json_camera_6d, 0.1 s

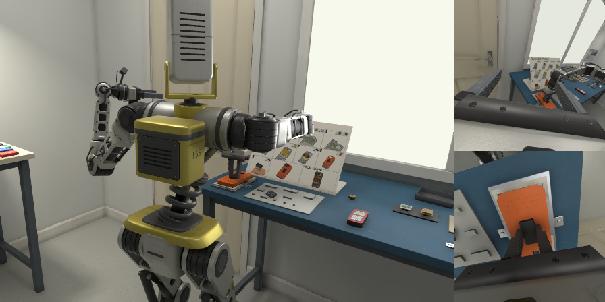R 33 101 1401, -3 96 26, -83 -17 53, 27. L -295 -237 1371, 90 -1 43, 41 27 -87, 110. Base. Camera 500, 4 -97 -26
{"right": {"position": [0.033, 0.101, 1.401], "rotation": [-0.559, 0.201, -0.804, -0.828, -0.174, 0.532], "gripper": 0.027}, "left": {"position": [-0.295, -0.237, 1.371], "rotation": [0.107, -0.964, -0.243, 0.412, 0.266, -0.872], "gripper": 0.110}, "base": [0.000, 0.000, 0.000]}

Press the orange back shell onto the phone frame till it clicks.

{"right": {"position": [0.033, 0.116, 1.405], "rotation": [-0.556, 0.195, -0.808, -0.830, -0.172, 0.530], "gripper": 0.000}, "left": {"position": [-0.294, -0.237, 1.374], "rotation": [0.108, -0.965, -0.240, 0.412, 0.263, -0.873], "gripper": 0.110}, "base": [0.000, 0.000, 0.000]}
